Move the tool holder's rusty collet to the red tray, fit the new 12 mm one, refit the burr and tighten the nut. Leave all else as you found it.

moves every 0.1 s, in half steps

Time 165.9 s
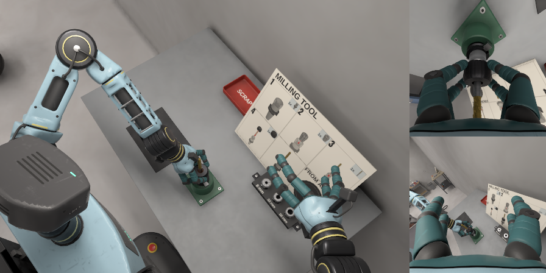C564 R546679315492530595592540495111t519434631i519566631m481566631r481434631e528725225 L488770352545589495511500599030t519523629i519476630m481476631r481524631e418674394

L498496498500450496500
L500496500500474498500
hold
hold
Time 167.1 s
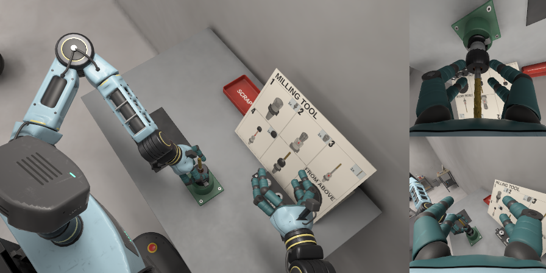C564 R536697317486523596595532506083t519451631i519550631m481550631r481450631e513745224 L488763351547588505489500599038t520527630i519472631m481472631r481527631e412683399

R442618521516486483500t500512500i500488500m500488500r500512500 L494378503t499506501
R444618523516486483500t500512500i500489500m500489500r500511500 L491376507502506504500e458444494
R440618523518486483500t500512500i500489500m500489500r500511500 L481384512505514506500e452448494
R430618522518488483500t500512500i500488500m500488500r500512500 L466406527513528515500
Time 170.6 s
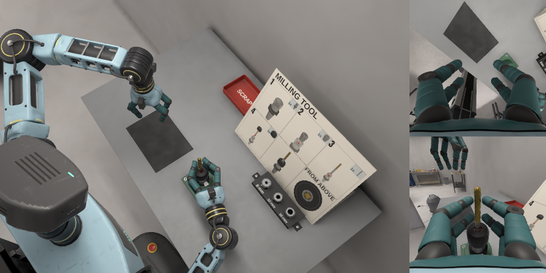C564 R490754350472500596596500528012t519486631i519514631m481514631r481486631e461766236 L455736387500600500595500470052t519534631i519466631m481466631r481534631e379683402

Rt500505500i500495500m500495500r500505500 L498498498502612500500
Rt500499500i500499500m500499500r500503500 L498498498500612500500e502500500
Rt500503499i500494498m500495498r500505498 L498500498500612500500
Rt500506497i500489495m500489495r500510495 L500498498500614500500
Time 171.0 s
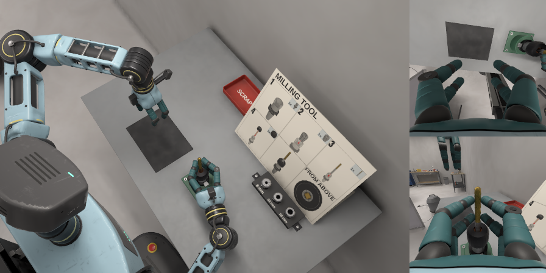C564 R490754350472500596596500528009t519487631i519513632m481513632r481488632e461766236 L454736388500600500558500418052t519534631i519466631m481466631r481534631e380683402

R498496498t500509496i500486494m500486494r500513494 L500500498500614500500
R498482498r500513494 L500498498500614500500
R500462498 L500498498500612500500
R500438496e511502511 L498498496500612500500e500502500
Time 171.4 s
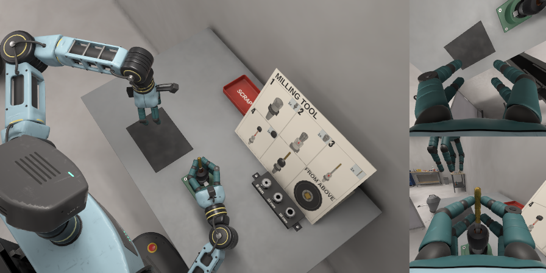C564 R490752350472500596596500528006t519489630i519512631m481512631r481489631e461766236 L454736388500600500496500400052t519534631i519466631m481466631r481534631e380685403

R500420496e517504518 L500498496500612500500
R501408494e522504522 L503502492500610500500
R505406488e528504521 L509504487500608500500
R517416467e529502509 L525512472500600500500
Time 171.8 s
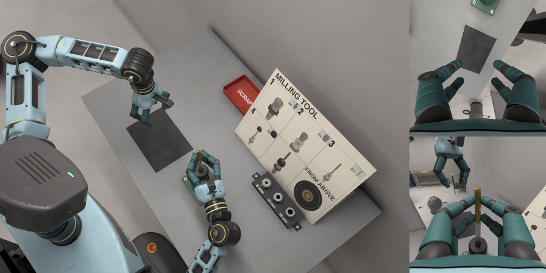C564 R490738350472501596596500528006t519489630i519512631m481512631r481489631e464767239 L455736387500600500437500423052t519534631i519466631m481466631r481534631e381685403

R531432444 L542518453500592500500
R545454420 L564528431500580500500
R557470403e520492456 L580534413500572500500
R564478391e512490451 L589540401498568500500
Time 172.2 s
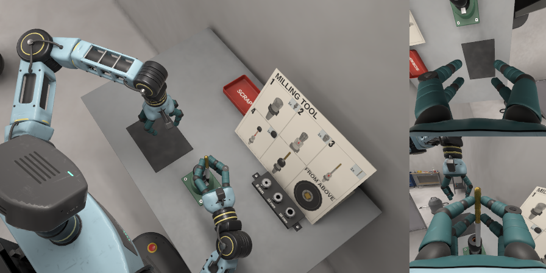C564 R497729339472501596596500528006t519489630i519512631m481512631r481489631e469766235 L464740378499600500407499462052t519534631i519466631m481466631r481534631e393685403

R566482387e510488453 L593544398498566498500
R564482387e512488457 L593544398498564498500
R564484391e513488463 L591546400500562498500
R557486403 L582552409500556498500
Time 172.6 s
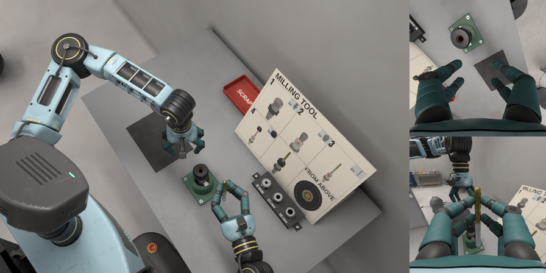C564 R508726320472501596596500528006t519489630i519512631m481512631r481489631e470764227 L480748361499600500400499499052t519534631i519466631m481466631r481534631e415686399

R547488420 L567562426500546498500
R529490448 L542576451498530498500
R512494475 L520586474498516496500
R501496492 L505584490
